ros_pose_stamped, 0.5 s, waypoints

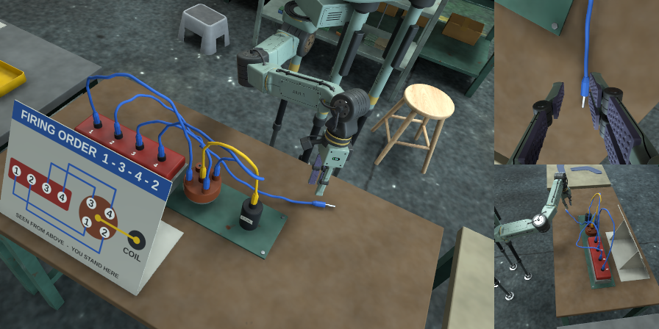R 438 595 958, 11 16 -98, -38 -90 -19, 32. Base. Camera 940 1063 1742, -33 -56 -76, -92 36 13
pose: {position: {x: 0.4378, y: 0.5954, z: 0.9580}, orientation: {x: -0.975, y: 0.199, z: -0.040, w: 0.092}}
gripper: {position: 0.0316}
base: {forward: 0.0000, left: 0.0000, turn_left: 0.000}

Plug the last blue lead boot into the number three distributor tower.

pose: {position: {x: 0.4218, y: 0.6097, z: 0.9297}, orientation: {x: -0.976, y: 0.213, z: 0.034, w: 0.012}}
base: {forward: -0.0001, left: 0.0000, turn_left: 0.000}
